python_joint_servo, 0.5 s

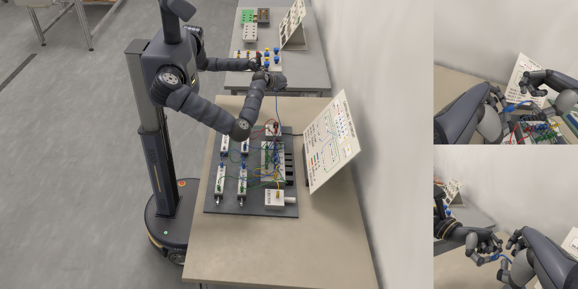R joints 61 9 -76 99 34 -51 62, 486 201 244, -2 47 -88, 80 53 27, 11, tips 17 29 106, 18 66 108, 6 43 75, -10 40 66, -21 40 60. L joints -8 39 4 109 95 -44 21, 482 222 202, 9 -94 -33, -99 -11 2, 2, tips 19 -34 107, 20 -57 108, 7 -45 63, -10 -43 56, -22 -42 51. Torso joints 780. Base. Camera 508 -1379 1250, -16 73 -66, 98 17 -4
right.servo_j([1.073, 0.160, -1.331, 1.722, 0.591, -0.897, 1.087])
right.gripper.move(0.011)
right.move_thumb(0.017, 0.029, 0.106)
right.move_index(0.018, 0.066, 0.108)
right.move_middle(0.006, 0.043, 0.075)
right.move_ring(-0.010, 0.040, 0.066)
right.move_little(-0.021, 0.040, 0.060)
left.servo_j([-0.147, 0.680, 0.067, 1.898, 1.663, -0.767, 0.361])
left.gripper.move(0.002)
left.move_thumb(0.019, -0.034, 0.107)
left.move_index(0.020, -0.057, 0.108)
left.move_middle(0.007, -0.045, 0.063)
left.move_ring(-0.010, -0.043, 0.056)
left.move_little(-0.022, -0.042, 0.051)
torso.move(0.780)
base.move(0.000, 0.000, 0.000)

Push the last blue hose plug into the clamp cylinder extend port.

right.servo_j([1.114, 0.169, -1.438, 1.633, 0.696, -0.617, 0.839])
right.move_ring(-0.010, 0.040, 0.067)
left.servo_j([-0.147, 0.679, 0.067, 1.897, 1.664, -0.767, 0.359])
left.gripper.move(0.001)
left.move_thumb(0.019, -0.042, 0.103)
left.move_index(0.020, -0.048, 0.102)
left.move_middle(0.007, -0.045, 0.062)
left.move_ring(-0.010, -0.042, 0.056)
